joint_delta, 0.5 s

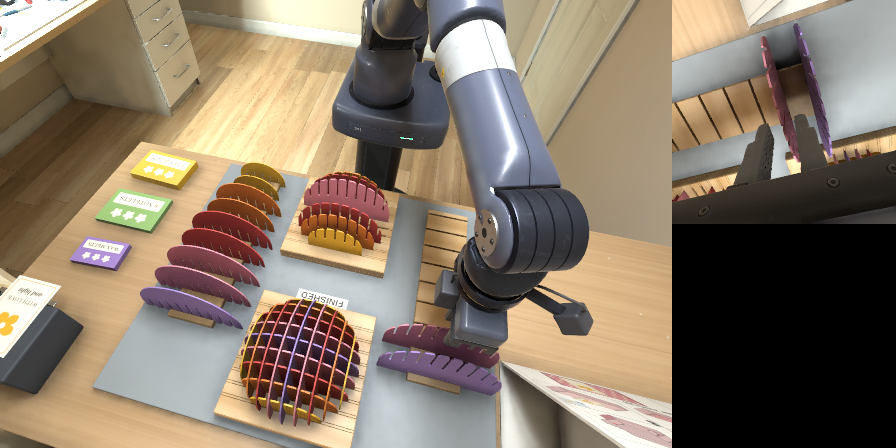R joints -19 63 38 0 79 -72, 661 203 974, 0 0 -100, 100 1 0, 24. Torso joints 542. Base. Camera 879 85 1441, -59 -14 -80, -25 97 2

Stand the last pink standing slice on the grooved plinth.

R500508504499488500492 B500500500
